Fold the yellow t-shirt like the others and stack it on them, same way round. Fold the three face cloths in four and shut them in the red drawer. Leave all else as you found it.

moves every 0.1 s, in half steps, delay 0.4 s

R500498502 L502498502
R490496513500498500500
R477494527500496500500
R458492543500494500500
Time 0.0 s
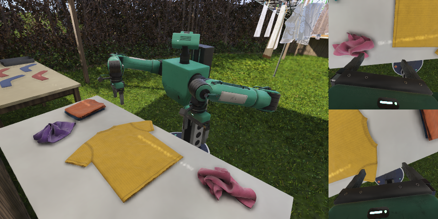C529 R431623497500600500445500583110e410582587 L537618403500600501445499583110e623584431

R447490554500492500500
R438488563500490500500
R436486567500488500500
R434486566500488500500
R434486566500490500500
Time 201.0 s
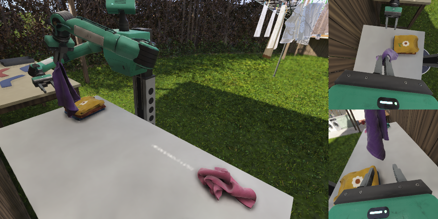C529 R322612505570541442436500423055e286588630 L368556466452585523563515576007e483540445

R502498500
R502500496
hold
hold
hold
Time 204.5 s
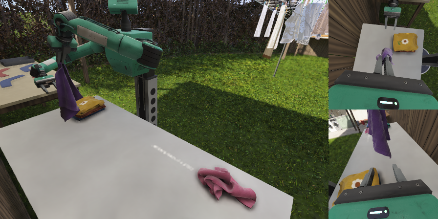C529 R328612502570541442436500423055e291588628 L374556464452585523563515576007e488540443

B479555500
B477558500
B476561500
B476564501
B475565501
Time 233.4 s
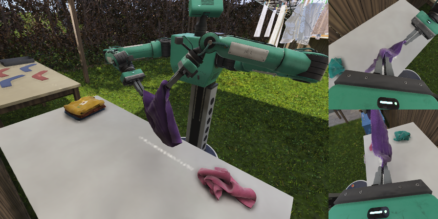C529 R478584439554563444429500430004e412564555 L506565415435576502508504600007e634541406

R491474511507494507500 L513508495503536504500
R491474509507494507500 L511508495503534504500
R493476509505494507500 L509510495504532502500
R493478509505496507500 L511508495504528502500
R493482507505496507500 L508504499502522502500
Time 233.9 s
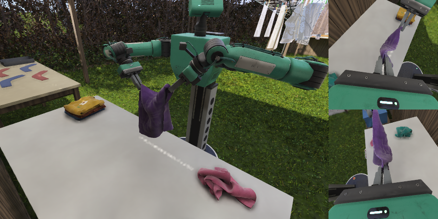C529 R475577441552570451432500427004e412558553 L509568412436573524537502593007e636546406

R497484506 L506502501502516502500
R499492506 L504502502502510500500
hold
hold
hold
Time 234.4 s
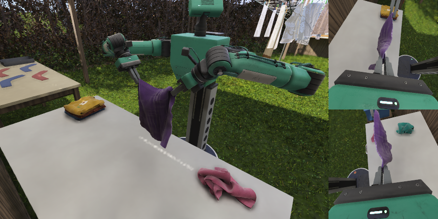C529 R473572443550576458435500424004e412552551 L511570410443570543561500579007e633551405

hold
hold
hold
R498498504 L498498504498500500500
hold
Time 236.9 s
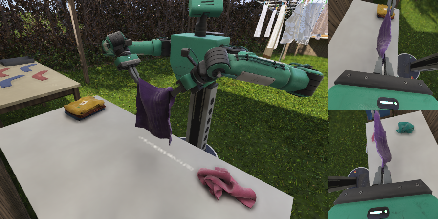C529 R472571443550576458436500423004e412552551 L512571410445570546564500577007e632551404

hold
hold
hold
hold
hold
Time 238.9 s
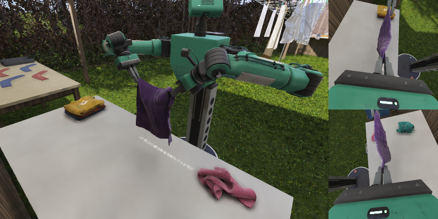C529 R472570443549577459436500424004e412551550 L511572411444569547564500577007e631552404

R481474520512500516500e507460495 L455534541510500513500
R479474520512498516500 L455532541510500513500
R479474520512498516500 L453530541508500513500
R479474520512500516500 L453528541509500511500e464530496
R479476520512500516500 L453526543509500511500
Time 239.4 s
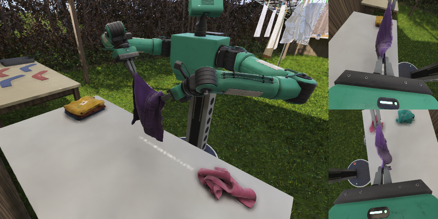C529 R467564448538587468436500423004e414540549 L499582420436555554564499577007e626561403

R481476520512500516500 L453524543509500511500
R484478518512500514500 L457524539507500511500
R484480516511500511500 L461520536507500509500
R486484514509500511500 L470516529507500507500
R491490511505500509500 L477512521503500504500
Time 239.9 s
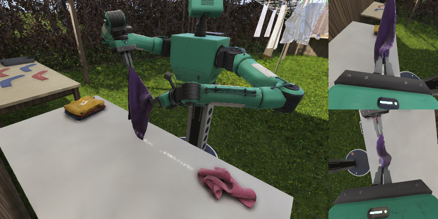C529 R462558452526594478436500423004e416533548 L487590430431544558564500577007e619568402

R497494508 L489506511502498502500e488504501
R500496504
R502498502500498500500
R502498502
hold
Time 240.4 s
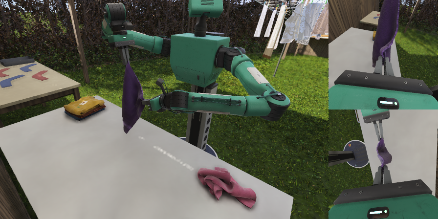C529 R457553455515598487436500423004e418527546 L478595439428535560564500577007e611577403

R500498502500500500500
L502498504500500500529
hold
hold
L500498502
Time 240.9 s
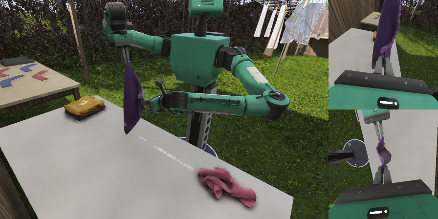C529 R457553455515598487436500423004e418527546 L477596439428534560564500577007e611576403

L502496500
L511492493
L524488483
L540494473
L549506464500502502500
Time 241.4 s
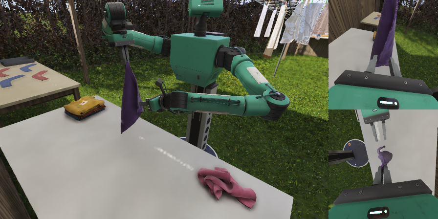C529 R457553455515598488436500423004e418527546 L477596439428534560564500577036e611576403

L545528465e535520510
L535548474502500502500e527524511
L527558479502500502500e521530513
L524560483502500502500e515532512
L520548486
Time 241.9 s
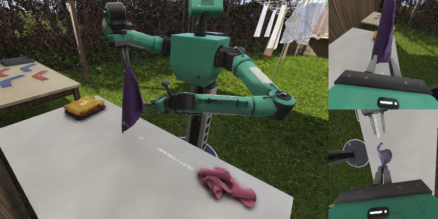C529 R457553456515598488436500423004e418527546 L485595433428534560564500577036e618577404

L515532492
L509516495
R502498504 L502504500
hold
hold
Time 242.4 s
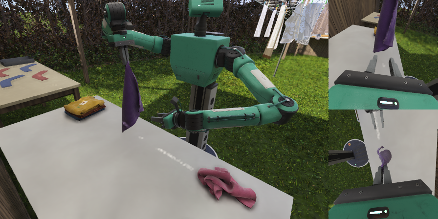C529 R457553455515598488436500423004e418527546 L493610426427531561564500577036e625584407

hold
hold
hold
hold
hold
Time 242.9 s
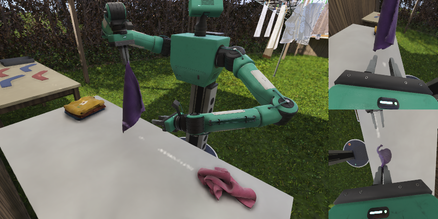C529 R457553455515598488436500423004e418527546 L493612425427532561564500577036e626585408

hold
hold
hold
hold
hold
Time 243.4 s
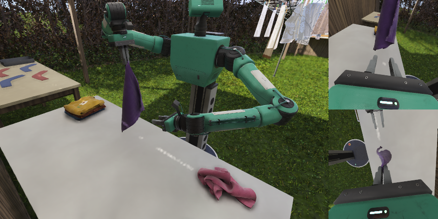C529 R457553455515598488436500423004e418527546 L493612425427532561564500577036e625585408

hold
hold
hold
hold
hold
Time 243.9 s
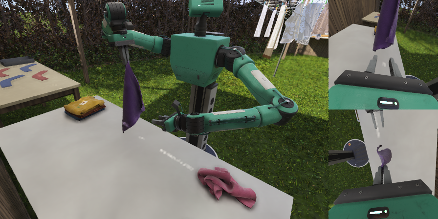C529 R457553455515598488436500423004e418527546 L493612425427532561564500577036e625585408

hold
hold
hold
hold
hold
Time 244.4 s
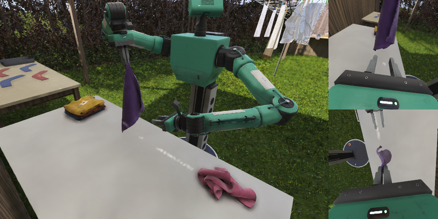C529 R457553455515598488436500423004e418527546 L493612425427532561564500577036e625585408

hold
hold
hold
hold
hold
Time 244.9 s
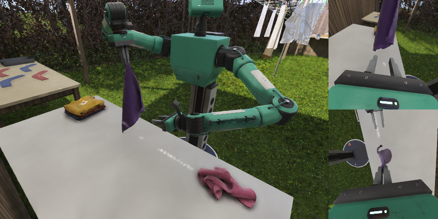C529 R457553455515598488436500423004e418527546 L493612425427532561564500577036e625585408

hold
hold
hold
hold
hold
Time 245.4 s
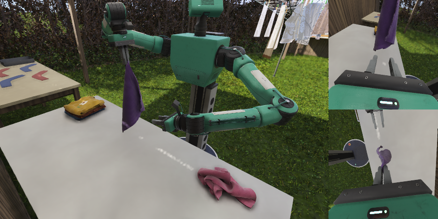C529 R457553455515598488436500423004e418527546 L493612425427532561564500577036e625585408

hold
hold
hold
hold
hold
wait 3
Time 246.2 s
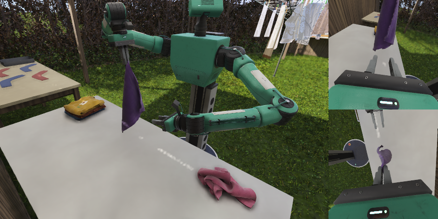C529 R457553455515598488436500423004e418527546 L493612425427532561564500577036e625585408

hold
R500498504500494500500 L497496510500502500500
R500498504500488500500 L494496515500506502500
R502498502500482500500 L491494521500508502500
R502498502500478500500e503500490 L491492525500508500500
R502498502500476500500 L488490529500508500500
R502498504500474500500 L488490531500508500500
R502500504500474500500 L488492529500510500500
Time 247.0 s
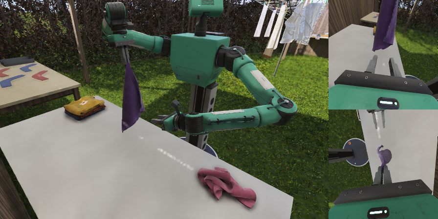C529 R457553456515598488440500420004e418527546 L493612427428531562566501575036e624586408

R500498502500476500500 L488492529500510500500
R500498502500476500500 L488490529502510500500e474498495
R502498502500474500500 L490490529502510500500
R502498502500474500500 L488490531500510500500
R500498502498474500500 L488492531500508500500
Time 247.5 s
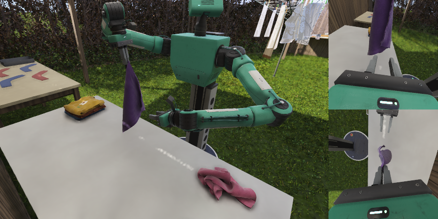C529 R457553456518598492459500409004e418528544 L490610434434531568572500570036e619586407

R500498504500474500500e503502494 L488492529500508502500
R502498504500476500500 L488492529500510502500
R502498502500478500500 L491492525500508500500
R500498502500480500500 L491492523500508500500
R500498504500482500500e505494493 L494492519500506500500
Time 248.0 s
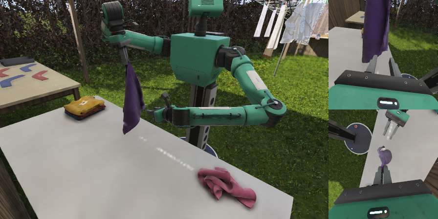C529 R457553455519598497485500401004e419530541 L486608442441530575578500562036e612587406

R502498504500486500500 L496494516500504500500
L499496510
hold
hold
hold
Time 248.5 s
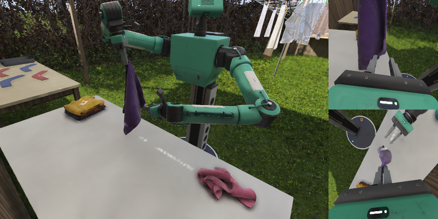C529 R457553455519598501503500400004e420529540 L483606447446530579582500557036e607587406

hold
hold
hold
hold
hold
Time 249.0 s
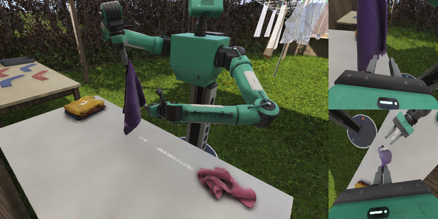C529 R457553456519598501505500400004e420529540 L483606448446530579583500556036e606587406

hold
hold
hold
hold
hold
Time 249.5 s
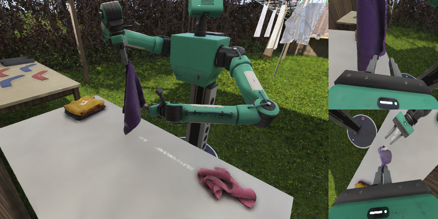C529 R457553456519598501505500400004e420529540 L483606448446530579583500556036e606587406

hold
hold
hold
hold
hold
hold
